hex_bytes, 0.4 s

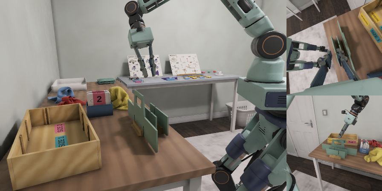R 22 96 803, 22 88 -42, -96 12 -25, 22. Base. Camera 328, 0 24 97, 100 2 0

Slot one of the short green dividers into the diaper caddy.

8DA8D987B6D9A506F2D72800800800
